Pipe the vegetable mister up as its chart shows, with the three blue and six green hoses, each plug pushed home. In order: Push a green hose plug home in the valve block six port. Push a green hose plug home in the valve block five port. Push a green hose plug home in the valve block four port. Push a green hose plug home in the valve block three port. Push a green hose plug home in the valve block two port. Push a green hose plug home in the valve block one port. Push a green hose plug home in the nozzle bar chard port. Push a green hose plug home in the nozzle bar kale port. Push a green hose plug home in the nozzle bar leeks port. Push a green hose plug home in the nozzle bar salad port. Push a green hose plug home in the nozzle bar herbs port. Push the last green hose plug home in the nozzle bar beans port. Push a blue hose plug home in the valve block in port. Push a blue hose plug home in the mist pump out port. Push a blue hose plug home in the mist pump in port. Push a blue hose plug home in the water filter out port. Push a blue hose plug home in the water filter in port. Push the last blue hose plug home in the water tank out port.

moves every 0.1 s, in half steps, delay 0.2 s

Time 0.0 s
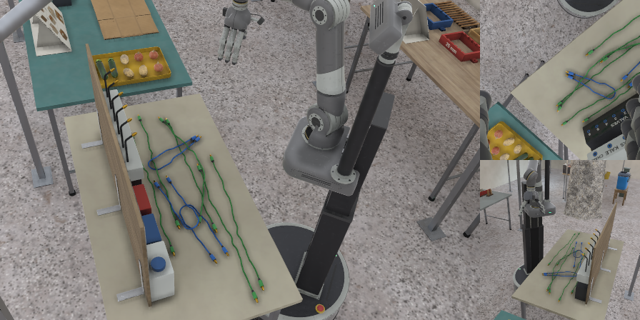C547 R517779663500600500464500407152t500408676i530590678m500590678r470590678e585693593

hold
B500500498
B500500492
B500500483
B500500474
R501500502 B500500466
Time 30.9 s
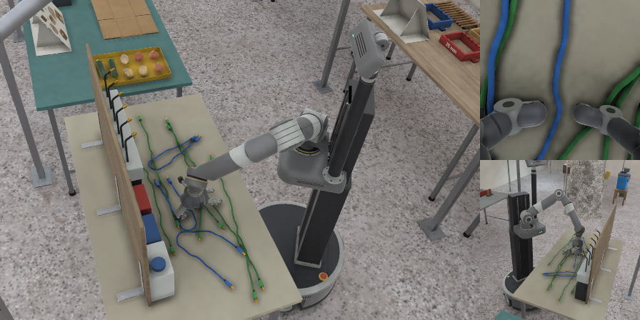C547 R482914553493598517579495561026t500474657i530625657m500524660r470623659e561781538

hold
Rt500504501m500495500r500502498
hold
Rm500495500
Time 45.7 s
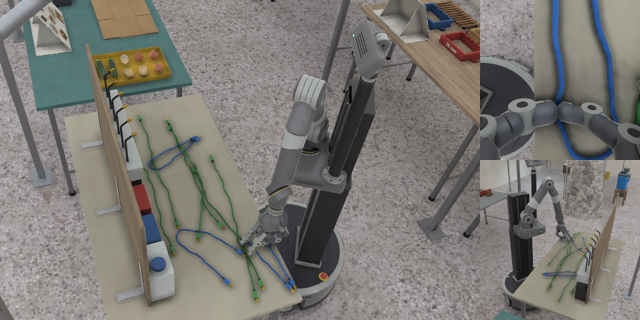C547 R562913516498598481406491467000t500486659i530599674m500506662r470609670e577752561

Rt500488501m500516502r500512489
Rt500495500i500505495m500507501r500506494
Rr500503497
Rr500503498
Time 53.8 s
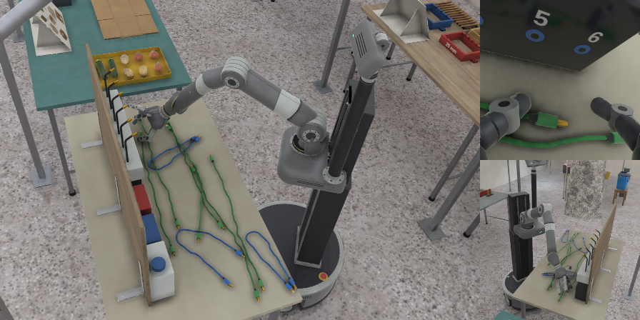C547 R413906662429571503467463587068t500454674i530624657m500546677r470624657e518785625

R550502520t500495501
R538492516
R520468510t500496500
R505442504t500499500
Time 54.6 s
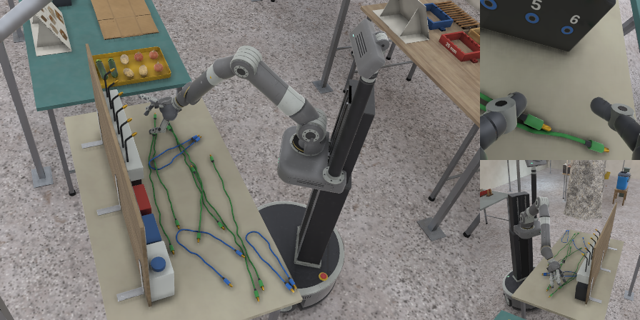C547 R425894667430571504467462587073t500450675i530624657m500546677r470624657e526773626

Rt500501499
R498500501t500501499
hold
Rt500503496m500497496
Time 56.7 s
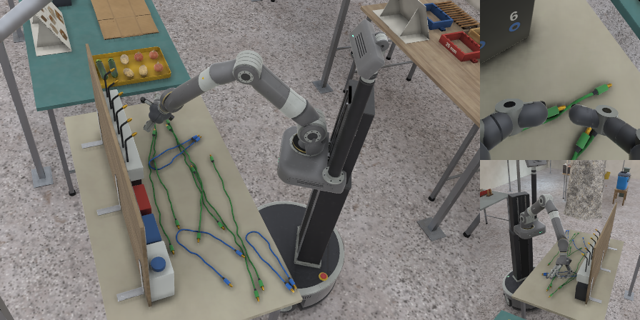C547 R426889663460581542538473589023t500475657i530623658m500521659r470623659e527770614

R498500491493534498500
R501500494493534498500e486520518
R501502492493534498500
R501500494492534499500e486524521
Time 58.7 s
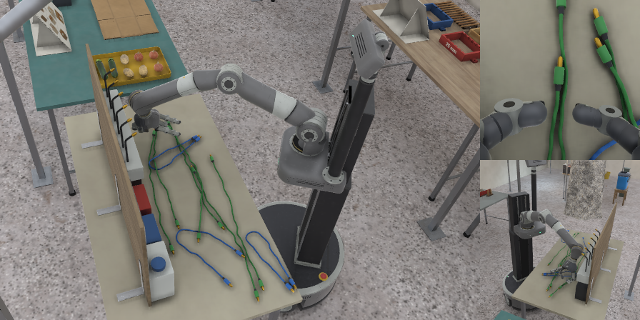C547 R428900656509593536599489505026t500474658i530625657m500523660r470622659e513797630

R505528529492504499500e501526544
R506540541490506500500e502538559
R506542541490506500500e505544562
R506538531493504500500e505536549
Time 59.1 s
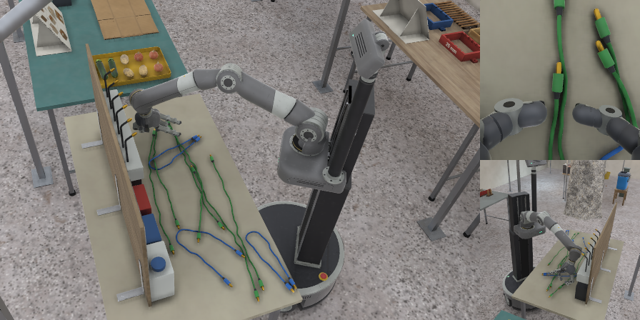C547 R429904660510594532599488503026t500474658i530625657m500523660r470622659e513799634

R506530518e506524534
R513518507498500501500e509504526
R524508502e515484523
R528502501e519480528
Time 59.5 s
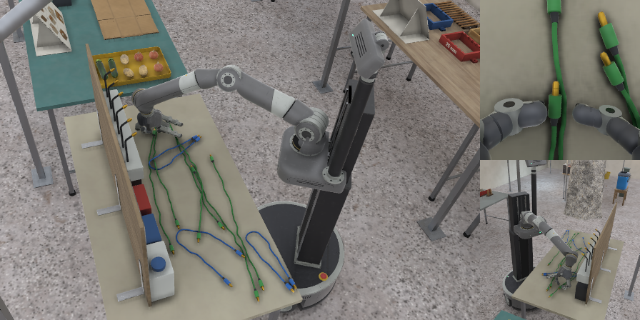C547 R430912665511595528599488501026t500474658i530625657m500523660r470622659e514807645

R527500499e520484530
R512500499e509496516
R493500500
R477500500
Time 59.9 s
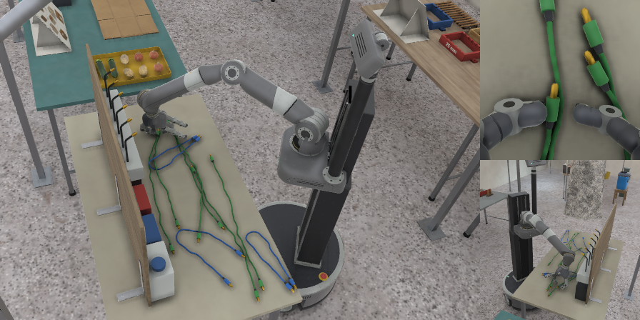C547 R436912666511596528599489501026t500474658i530625657m500523660r470622659e518804651

R469500499e484538492
R469500499e485544497
R471500502
R480492500
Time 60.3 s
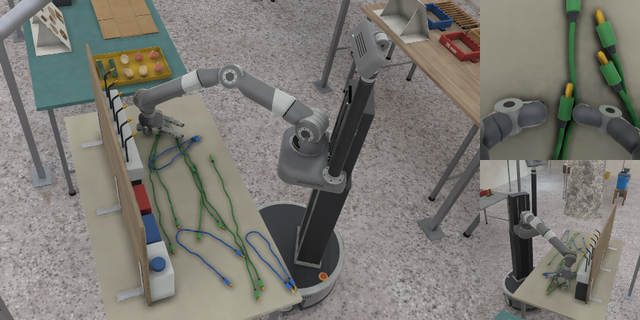C547 R431912665511596527599488501026t500474658i530625657m500523660r470622659e516809650

R492484493
R499474486e504488502
R501470482e506488508
R501482489e505494506
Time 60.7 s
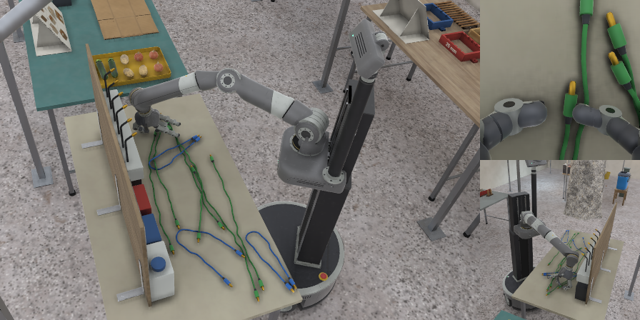C547 R427910665511596527599488501026t500474658i530625657m500523660r470622659e514813648

hold
hold
hold
R510508507497498500500
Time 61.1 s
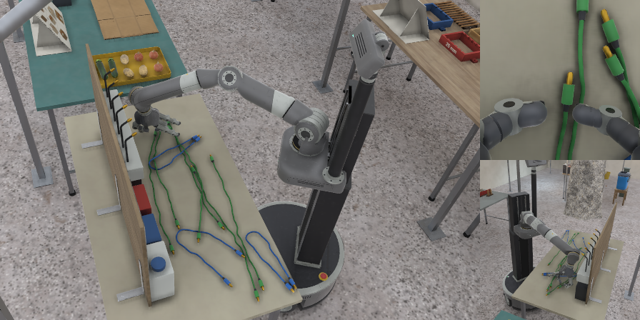C547 R428907663511596528599489501026t500474658i530625657m500523660r470622659e515812649

R519518515494496499500
R518524517494498499500
R506524508
R490518503
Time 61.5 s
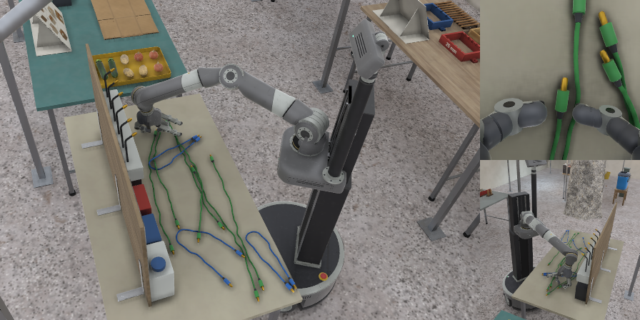C547 R430909665511596525599488503026t500474658i530625657m500523660r470622659e516811652

R477510503
R471504502
R473500501
R483490498
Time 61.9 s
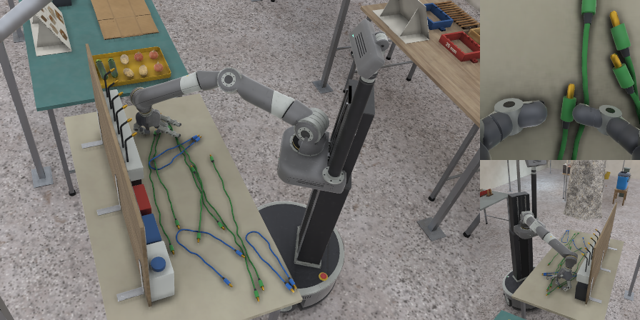C547 R427913666511596525599488503026t500474658i530625657m500523660r470622659e515816651

R495482496
R501472489
R504468482
R502480486
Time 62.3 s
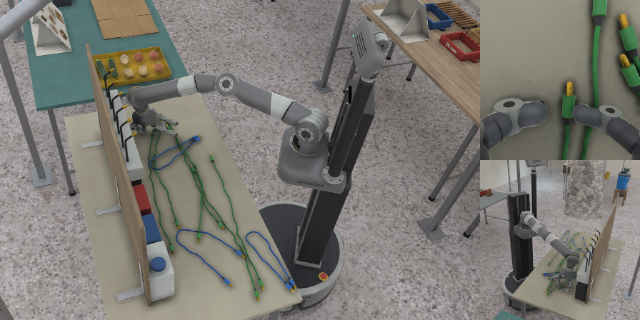C547 R424910665511596525599488503026t500474658i530625657m500523660r470622659e512819648

R501494494
hold
R500500500
hold
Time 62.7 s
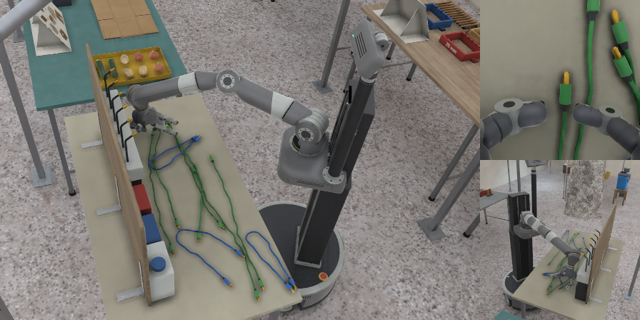C547 R425907663511596525599488503026t500474658i530625657m500523660r470622659e513815647

R503502500503496500500
R506506501506492501500
R510508503511488501500
R511512504514484502500
R511518504511486501500
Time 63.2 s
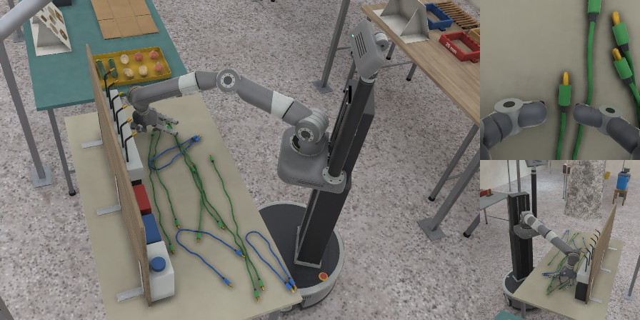C547 R425907663510596527599488506026t500474658i530625657m500523660r470622659e514814648

R511522504508490501500
R506522505
R504520505
R500514503
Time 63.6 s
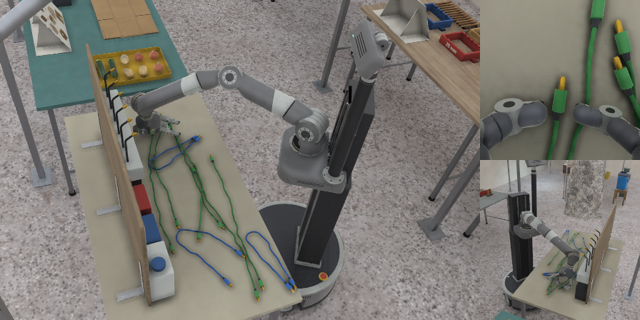C547 R428911664506593536598488515026t500474658i530625657m500523660r470622659e515810649

R500508500
hold
hold
Rt500499501
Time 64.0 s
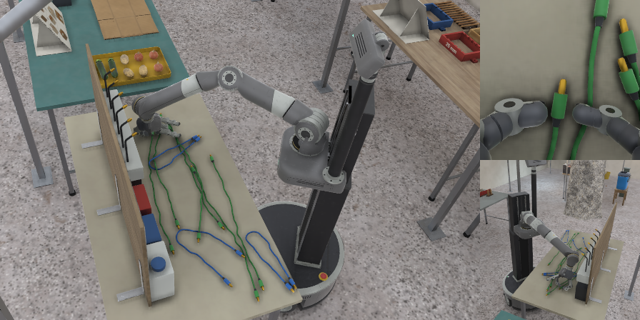C547 R428914664505593537598489515025t500475657i530625657m500523660r470622659e515812650

R500506500t500505501m500495500r500502498
R500510500502500499500
R503510500m500495500
Rt500503501m500495500
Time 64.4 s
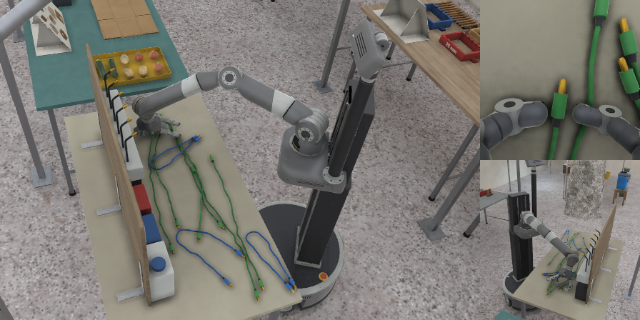C547 R428914664505593536598489515024t500476657i530625657m500523660r470622659e515812650

R503510500m500495500
R503510500t500502501m500495500
Rt500502501m500495500
Rt500498501m500499499
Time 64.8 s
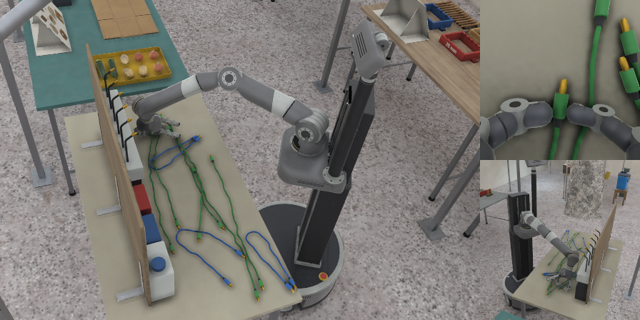C547 R427914664505593537598489515012t500481657i530625657m500516660r470622660e515812649

Rt500506497i500498502m500488493r500501499
Rt500513493i500494505m500477485r500497502
Rt500518490i500492507m500472480r500493505
Ri500492506m500472480r500491507
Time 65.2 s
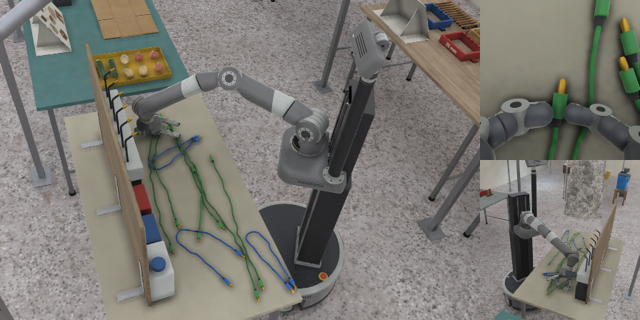C547 R428914664505593537598489515009t500481656i530625657m500513660r470622660e515812649

R501502502t500518490i500492506m500471479r500491507
R500492500t500518490i500492506m500470479r500493505
R500476500502498503500i500492505r500494504
R500460500508496504500t500519489i500492505m500469477
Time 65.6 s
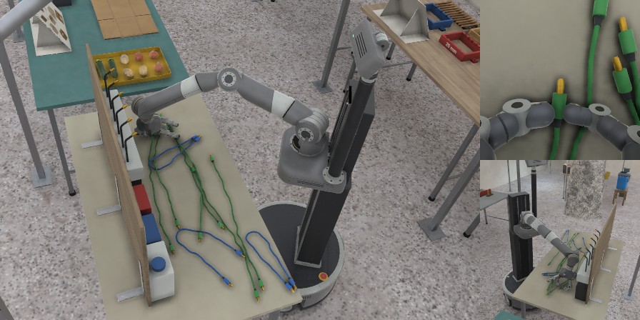C547 R428914664507593537598487514007t500482657i530615665m500513660r470615665e514812649

R500454503511490501500t500516491i500493504m500472481r500499500
R500460500510482500500t500513493i500492505m500477485r500500499
R500472500507482500500t500510495i500492505m500482489r500501499
Rt500509495i500494503m500483490r500505497
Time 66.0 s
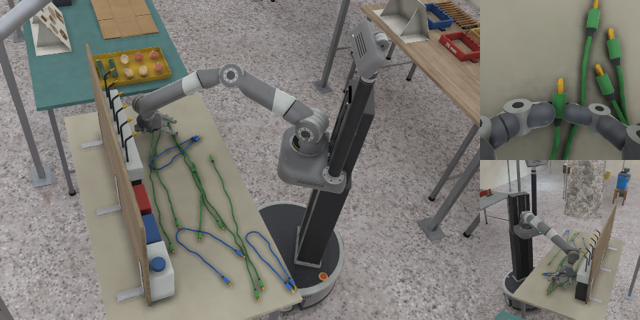C547 R428907665504591542598488518007t500483657i530605671m500513661r470603673e516806648

R500498500i500499500
Rr500507495
Ri500499500
R500496500500492497500r500505497
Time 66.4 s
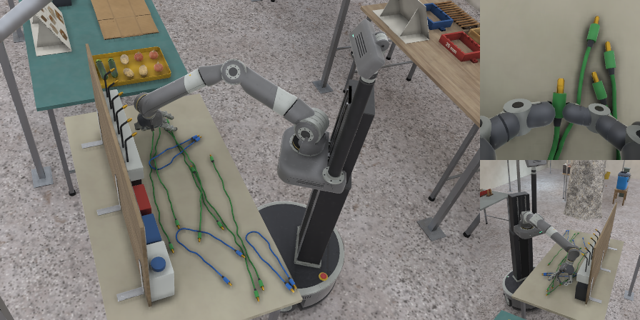C547 R428903665500589545596487525007t500483658i530598676m500513661r470602674e517802649

R501492502502476496500
R502488503505466496500t500510495i500497501m500482489e518482524
R502486503505464496500t500512493m500479486
R500490503505464496500t500514492m500476484
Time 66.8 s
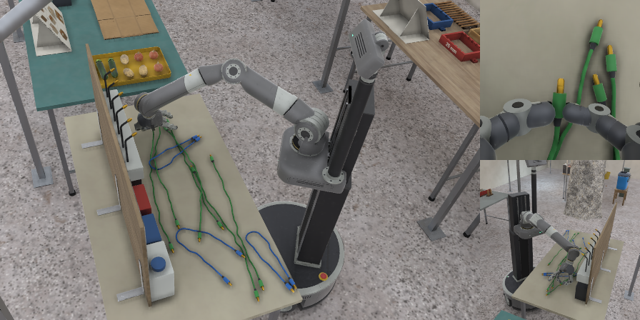C547 R428902665497589546592485536007t500483658i530597676m500513661r470606672e519800651

R500492503505464496500t500516491m500474482
R501494502506464498500t500518489m500471479
R502496503506466498500t500519487m500469476
R501498502506466498500t500519488
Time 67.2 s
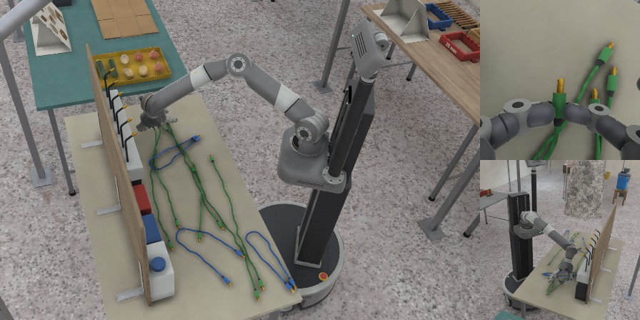C547 R428900665488587547580481557007t500483658i530594676m500513661r470608671e523797655

R500500503506464498500
R500500503506464498500e524496532
R501500504504464499500
R502500503506464501500
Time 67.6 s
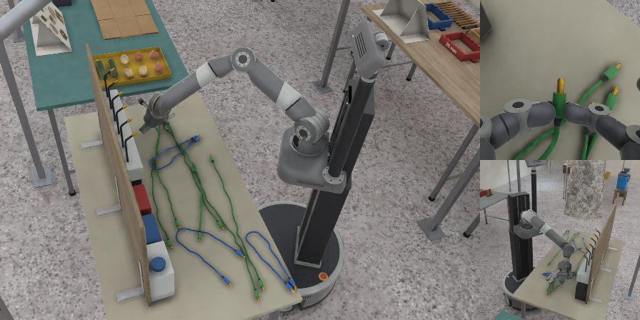C547 R427899666477585547561476575007t500483658i530594676m500513661r470608671e527794659

R501500502506464501500
R501500502506464501500
R501500504506464501500
R501498504507464502500
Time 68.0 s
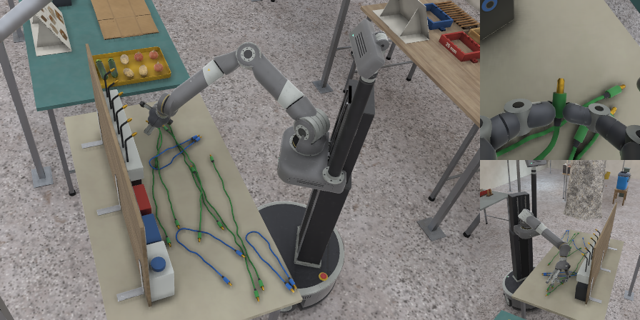C547 R427899666465583542538472588007t500483658i530594676m500513661r470608671e533793666

R500498503507464502500e531502534
R501498502504462502500
R502498503504462502500
R501496504505464504500
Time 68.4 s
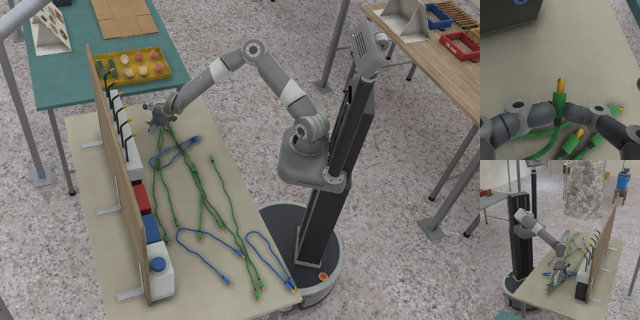C547 R427899667453581535513467593006t500483658i530594676m500513661r470608670e539792672

R500496503505464504500
R500496503506464505500e534510532
R500496503506466505500
R493498500511472504500
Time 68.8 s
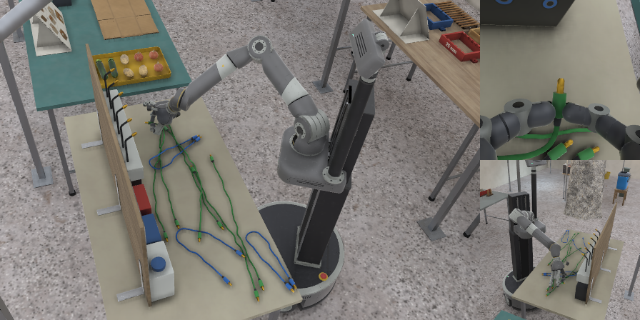C547 R427898667443579524487463592006t500483658i530594676m500513661r470608670e546792678

R482502499518482504500
R472508496525492503500e469518486
R464508495532502506500t500517489i500499501m500473481r500499500e453524475
R460506493536506508500t500513492i500496501m500478486r500498501e440526465
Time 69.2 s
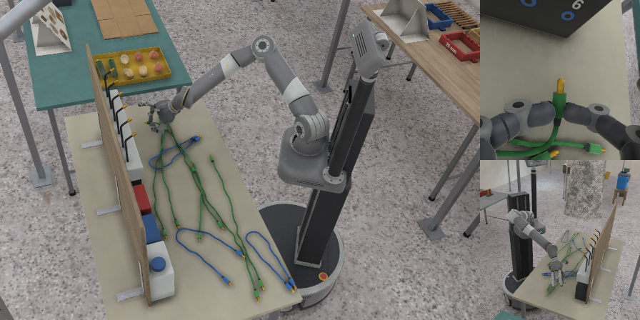C547 R425898667437575519470454583006t500483658i530594676m500513661r470608670e548794681

R460506490538506506500t500514491i500498501m500477484r500499500e437526457
R461506492536508508500t500516490m500474482r500496502e438532455
R461506492534508509500t500518488i500502499m500471479
R466504496530506507500t500519487i500502499m500469477r500495503
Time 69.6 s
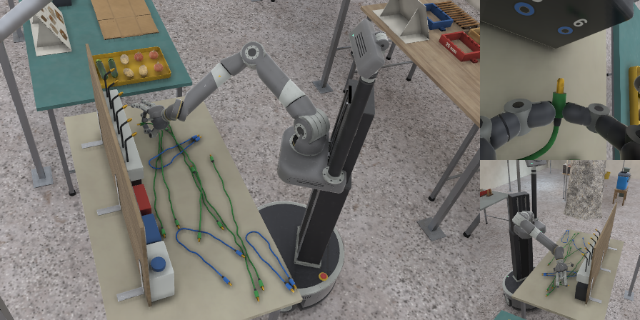C547 R416899666434565538473433569006t500483658i530591678m500513661r470606671e537800674

R476504495522504506500r500496502
R488500497512504503500
hold
Rr500498501
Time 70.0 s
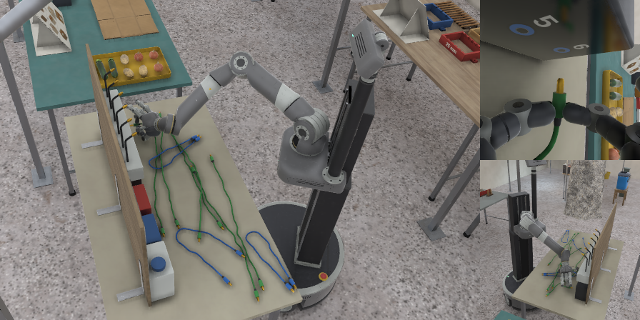C547 R409900665433552553479419554006t500483658i530593677m500513661r470601674e526806666

hold
hold
R490502497502500499500
R481502495502500496500
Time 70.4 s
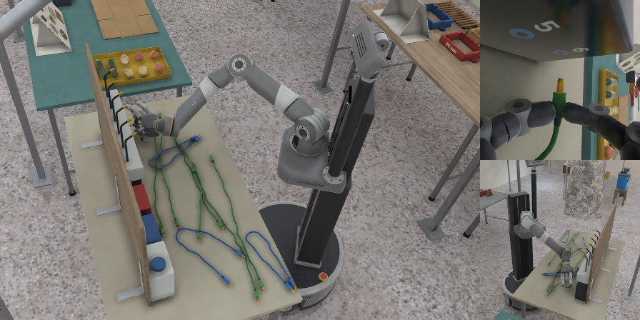C547 R409900665434551555480417553006t500483658i530594677m500513661r470598675e525807664

R478502494502500493500
R479500496502502493500t500518488m500471479r500499500
R484500495t500515490i500497501m500475483r500497501
R486500495t500512493i500494502m500480488r500495502
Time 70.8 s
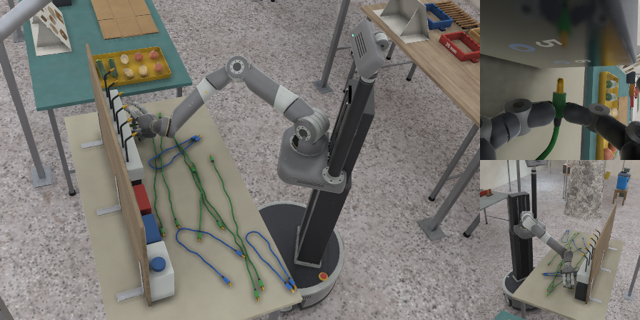C547 R405901664435552556478417552006t500483658i530594677m500513661r470598675e523808662

R490500497t500509494i500496501m500484490r500495502
R493500498i500501500r500497501
R493500498
R493498498i500504499r500501499
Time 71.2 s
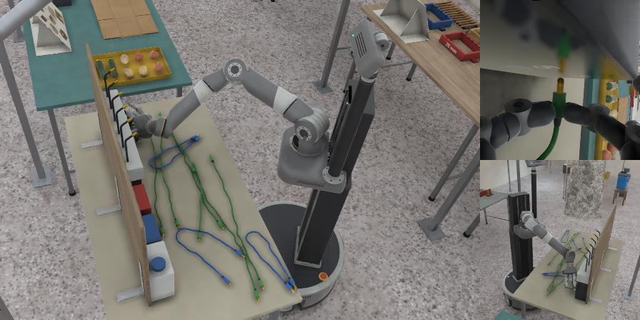C547 R402901663437553557477417551006t500483658i530589678m500513661r470593677e520809659

R496498495
R498496494
R497496492e501502502
R498496491t500512493i500501499m500481488r500502500
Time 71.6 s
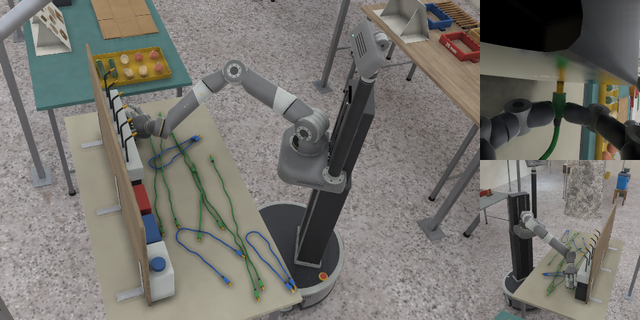C547 R401901663437553557477417551007t500483658i530593677m500513661r470592677e520810658

R497496492t500514492m500478486
R492498493t500515490m500475483r500501500
R490498493t500517489m500473481
R488498491t500519488m500470478
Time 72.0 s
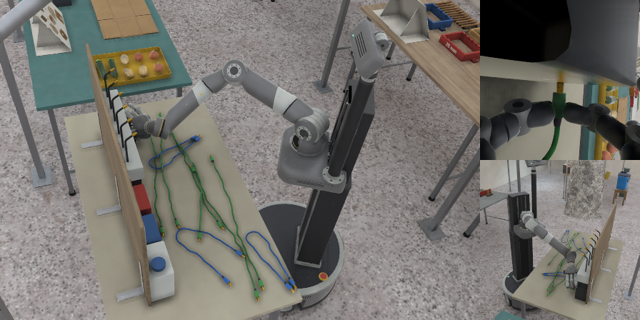C547 R401900662437553557477417552007t500483658i530594676m500513661r470595676e520810658

R491498494t500520487m500469477
hold
hold
R498498497t500510494m500483490
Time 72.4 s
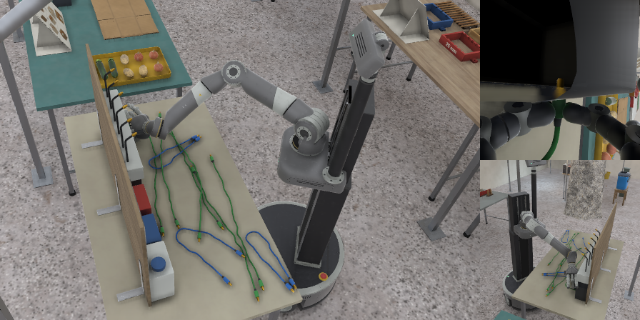C547 R400900662437553557477417551007t500483658i530594676m500513662r470595677e519811657

R500498497t500499500m500499500
Rt500498500m500501500
R500500497498498501500t500497500m500503500
R500502503498490507500t500496500m500504500
R500502507495484514500t500495500i500509496m500508499r500509496
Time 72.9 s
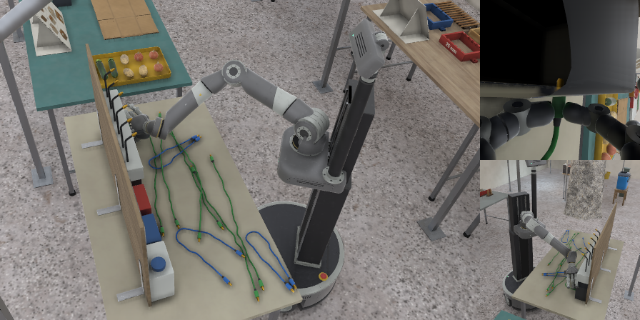C547 R400900661437553556477417551008t500482658i530594676m500513662r470595677e519811657

R500502507494480515500t500498500i500516491m500505499r500517491
R499502506494480515500i500517491m500503499r500518489
R500504507493480518500i500516490r500514490
R500504507495480516500i500513491r500512491e532522548
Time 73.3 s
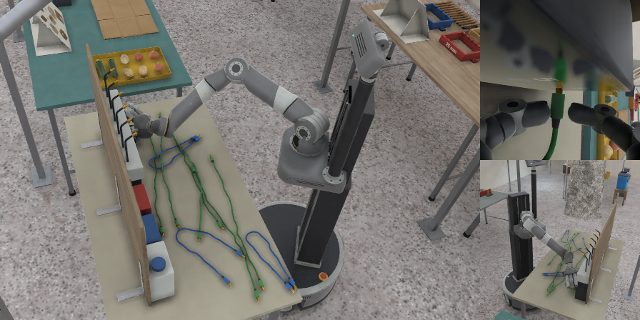C547 R399900662427549548478417552019t500478658i530602672m500520661r470603673e523810663

R501502504496486511500i500511492r500511491
R500500503t500501500i500507494
hold
Rm500495500r500502498
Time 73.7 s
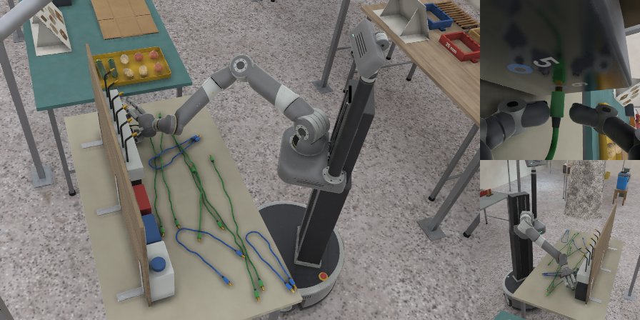C547 R399901663417543537480417552019t500477658i530621661m500520661r470620661e528813671

Rt500501500i500503497m500494500
R500500500t500499500
Rt500499500m500494499r500501500
Rt500499500m500494499
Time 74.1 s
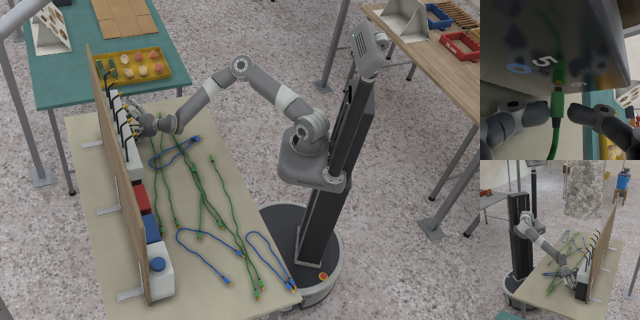C547 R399901663417542536480417552015t500478658i530621660m500517661r470624657e529813672

Rt500501500m500494500
Rt500505498i500503497m500495497r500498502
Rt500513494i500499500m500485489r500496504
Rt500519489i500496503m500475480r500492506
